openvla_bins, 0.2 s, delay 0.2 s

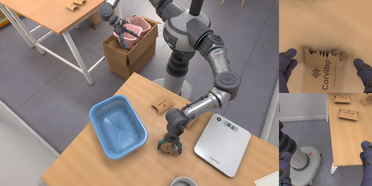R -39 -249 758, 67 71 24, -57 69 -45, 83, tips 0 -50 96, 8 49 97, -8 49 97. L 122 232 641, -4 81 58, -99 -13 11, 71, tips 0 42 96, 8 -41 97, -8 -41 97. Camera 699, -3 -52 -85

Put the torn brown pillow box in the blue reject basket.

128 128 128 128 128 128 255 128 128 128 128 128 128 128 128 128 128 131 131 128 128 128 221 128 128 128 128 128 128 128 128 128
